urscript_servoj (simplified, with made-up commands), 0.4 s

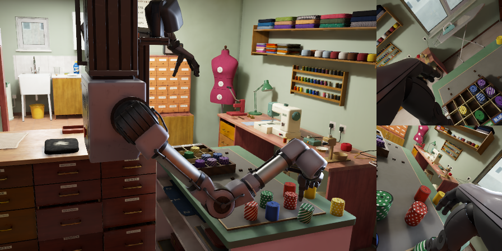R joints 39 10 84 46 -86 -34, 655 -217 1012, 11 23 -97, 69 68 24, 58, tips 15 10 124, 24 83 125, 5 83 125, -11 40 66, -27 38 59. L joints 18 138 119 125 -51 25, 416 414 1378, 0 0 -100, -100 0 0, 96, tips 15 12 123, 26 -105 124, 5 -106 125, -16 -106 122, -40 -102 103. Torso joints 803. Base. Camera -169 -1186 1545, 34 91 -24, 94 -35 3
right: servoj([0.6835, 0.1710, 1.4670, 0.8092, -1.5038, -0.5995])
right: rq_move(100)
right: set_thumb([0.015, 0.010, 0.124])
right: set_index([0.024, 0.083, 0.125])
right: set_middle([0.005, 0.083, 0.125])
right: set_ring([-0.011, 0.040, 0.066])
right: set_little([-0.027, 0.038, 0.059])
left: servoj([0.3089, 2.4046, 2.0742, 2.1897, -0.8938, 0.4295])
left: rq_move(0)
left: set_thumb([0.015, 0.012, 0.123])
left: set_index([0.026, -0.105, 0.124])
left: set_middle([0.005, -0.106, 0.125])
left: set_ring([-0.016, -0.106, 0.122])
left: set_little([-0.040, -0.102, 0.103])
set_torso([0.803])
set_base([0.000, 0.000, 0.0000])

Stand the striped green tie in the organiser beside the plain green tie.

right: servoj([0.6832, 0.1696, 1.4675, 0.8076, -1.5036, -0.5993])
left: servoj([0.3092, 2.4038, 2.0728, 2.1902, -0.8948, 0.4281])
set_base([0.006, -0.026, 0.0004])
